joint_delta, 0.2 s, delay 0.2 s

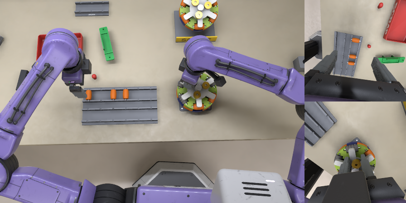R joints 108 15 84 87 -38 -109 41, 480 16 97, 0 -1 -100, 91 -41 0, 32. L joints 145 72 55 107 -24 -129 -7, 438 365 175, 0 0 -100, 100 7 0, 94. Torso joints 580. Base. Camera 142 132 963, 29 1 -96, 5 -100 0

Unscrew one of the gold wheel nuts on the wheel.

R595490383496555605975500 B500500500
